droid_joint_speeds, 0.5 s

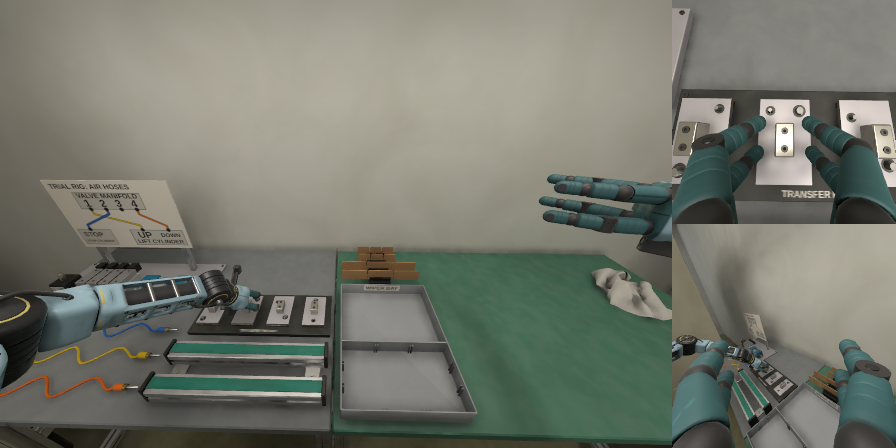R joints 32 46 25 111 -72 80 -102, 467 -290 1386, 57 82 -7, 80 -57 -18, 112, tips 19 -66 131, 19 66 131, -19 66 131, -19 -66 131. L joints 90 51 -122 81 -114 35 -36, 622 340 920, 52 4 -85, 6 -100 0, 36, tips 19 26 131, 19 -26 131, -19 -31 131, -19 32 131. Torso joints 791. Base. Camera 144 7 1515, 86 7 -51, 8 -100 0

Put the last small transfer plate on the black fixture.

[0.01, 0.00, -0.01, 0.00, 0.00, 0.00, 0.00, 0.00, 0.000, 0.000, 0.000, 0.000, 0.000, 0.000, 0.000, 0.000, 0.000, 0.000, 0.000, 0.000, 0.40, 0.23, 0.01, 0.41, 0.12, 0.35, -0.07, 0.68, 0.000, 0.000, 0.000, 0.000, 0.000, 0.000, 0.000, 0.008, 0.000, 0.000, -0.011, -0.001, -0.002, 0.000, 0.000, 0.000]
